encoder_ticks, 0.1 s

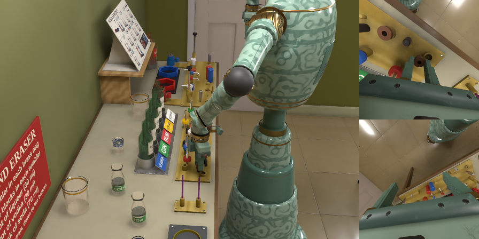R joints -6 126 -26 133 112 -50 46, 255 -417 293, -1 0 -100, -1 100 0, 110. L joints -17 79 -39 110 62 -51 94, 183 442 34, 0 0 -100, -64 77 0, 25. Torso joints 521. Base. Camera -300 1708 1011, 36 -79 -50, -91 -41 1
1978,3480,1752,3565,3325,1484,2566,110,1860,2945,1600,3296,2758,1464,3115,25,521,0,0,2048

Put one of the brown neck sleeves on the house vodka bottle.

1978,3479,1752,3565,3326,1484,2565,110,1850,3037,1608,3370,2786,1479,3127,20,521,0,0,2048
